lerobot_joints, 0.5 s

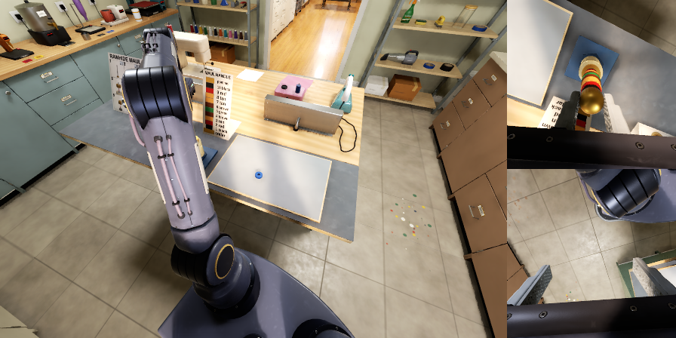R joints -32 -30 -3 103 -21 115 22, 179 -279 350, 0 0 -100, 0 100 0, 110. L joints 15 21 -42 59 2 88 -21, 368 591 246, 0 1 -100, -53 85 1, 31. Torso joints 505. Camera 33 44 652, 51 36 -78, 57 -82 0
{"right_j1.pos": -32.5, "right_j2.pos": -30.0, "right_j3.pos": -3.0, "right_j4.pos": 103.5, "right_j5.pos": -20.8, "right_j6.pos": 115.4, "right_j7.pos": 22.5, "right_grip.pos": 100, "left_j1.pos": 15.3, "left_j2.pos": 21.5, "left_j3.pos": -42.0, "left_j4.pos": 59.2, "left_j5.pos": 1.9, "left_j6.pos": 87.8, "left_j7.pos": -21.1, "left_grip.pos": 28, "t1.pos": 504.7}

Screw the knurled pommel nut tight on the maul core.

{"right_j1.pos": -32.5, "right_j2.pos": -30.0, "right_j3.pos": -3.0, "right_j4.pos": 103.5, "right_j5.pos": -20.8, "right_j6.pos": 115.4, "right_j7.pos": 22.5, "right_grip.pos": 100, "left_j1.pos": 22.1, "left_j2.pos": 19.8, "left_j3.pos": -30.6, "left_j4.pos": 59.2, "left_j5.pos": -2.7, "left_j6.pos": 88.0, "left_j7.pos": -78.7, "left_grip.pos": 0, "t1.pos": 504.6}
